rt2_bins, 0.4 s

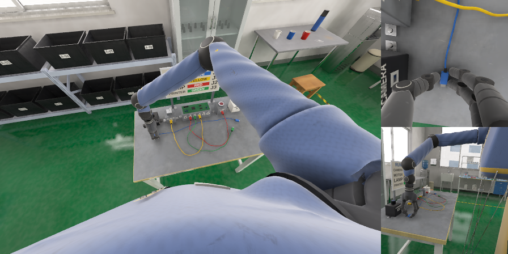R 621 219 22, 0 0 -100, -97 -24 0, 18, tips 0 -22 176, 15 19 178, -15 18 178. Camera 127 -8 880, 53 -5 -85, -9 -100 0

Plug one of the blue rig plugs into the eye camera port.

0 128 128 128 128 128 128 255 128 132 126 128 125 127 128 125 127
